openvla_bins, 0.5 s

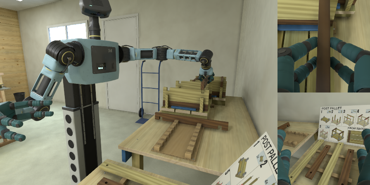R -283 70 455, 100 6 -1, -2 32 -95, 112, tips 19 -66 131, 19 66 131, -19 66 131, -19 -66 131. L 482 -88 1188, 31 59 74, 89 8 -44, 11, tips 19 14 130, 19 -14 131, -19 -13 131, -19 14 130. Base. Camera 399, -1 -98 -20

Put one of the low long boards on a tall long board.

128 128 128 128 128 128 255 128 128 128 128 128 128 128 128 128 128 128 128 127 137 129 128 125 132 0 128 128 128 128 128 128 128 128 128 128 128 128 128 128 128
